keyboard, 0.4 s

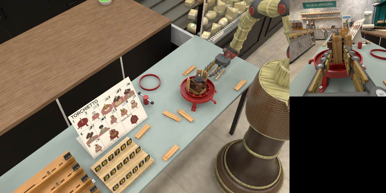R 348 1281 1270, -71 3 -70, -70 0 71, 35. Base. Camera 1415, -4 76 65, 100 5 0

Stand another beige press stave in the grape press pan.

> a49 f15 w60 i21 q2 l21 z13
